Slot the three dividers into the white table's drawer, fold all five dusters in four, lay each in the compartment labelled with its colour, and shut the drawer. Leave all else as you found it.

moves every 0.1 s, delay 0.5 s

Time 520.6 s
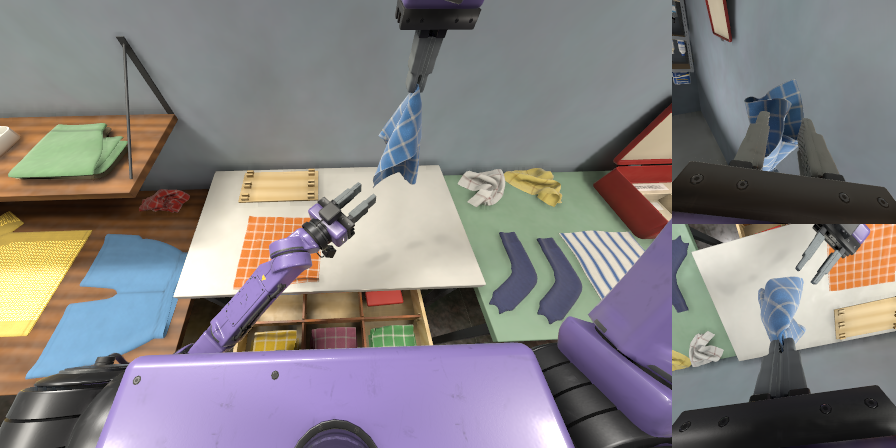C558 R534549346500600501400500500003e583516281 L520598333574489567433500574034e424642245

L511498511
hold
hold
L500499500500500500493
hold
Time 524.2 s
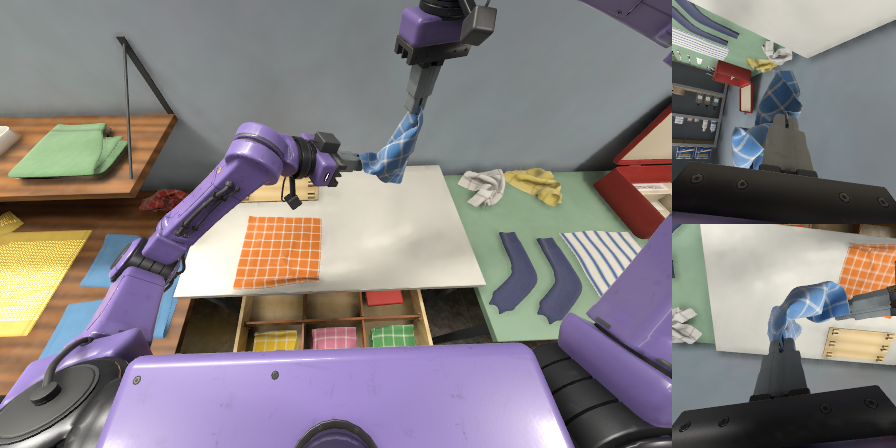C558 R537559346500600500406500466003e590522284 L514582339577551539455500589002e406600293

R504512500500488500500 L490481498493510521500
R504512500500488500500 L490482498493510521500e521456510
R503512500500488500500 L490482498494509522500e524456508
R503511499500488500500 L490482498494509522500
R503511499500488500500 L490481498495509522500
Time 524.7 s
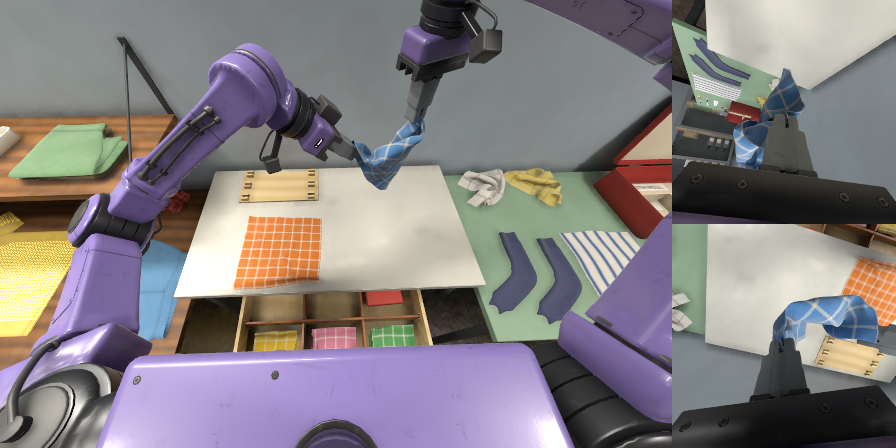C558 R538563346500600500412500453003e593524285 L510576339565572524465500594002e407582299

R504511499500488500500e508512504 L490481498496509522500
R504512500500487500500 L491481498496509522500
R503512500500487500500 L491481498497510522500
R503512500500488500500 L491482498497510522500
R503511500500488500500 L491482498498510522500
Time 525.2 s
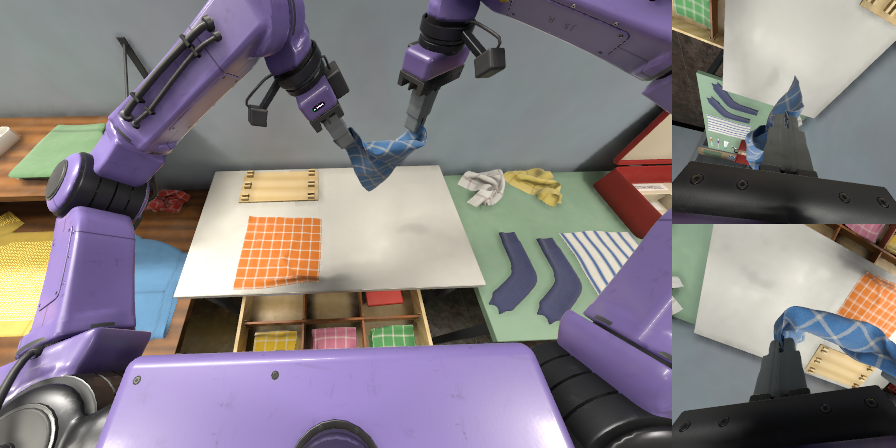C558 R539568346500600500422500438003e596528286 L505568338541591509478500598002e416560303

R503511499500489500515 L491482498499509521500
R503508500500492500509 L491485499500506516500
R502504499500495500509 L491488499
R500501500 L491492500e500485492
R499500500500499500512 L491494500e495488493
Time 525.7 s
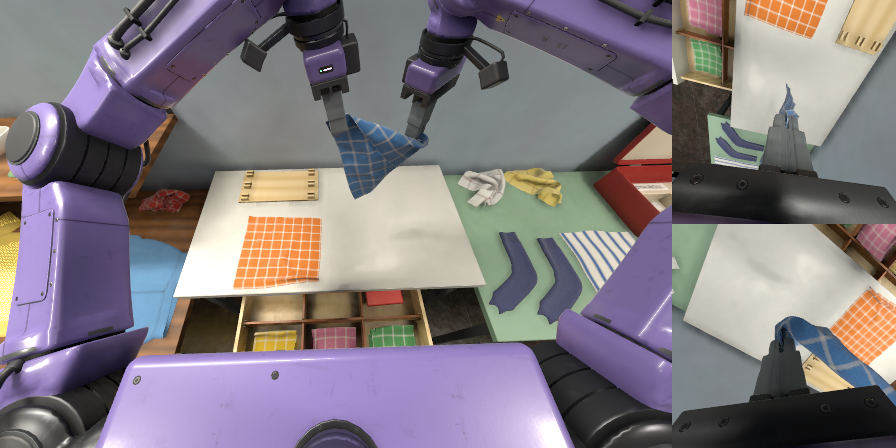C558 R540573346500600500433500426003e599532288 L502561337514599501491501600002e428543301

L491494500
L492495499
L495496499
hold
L499499500
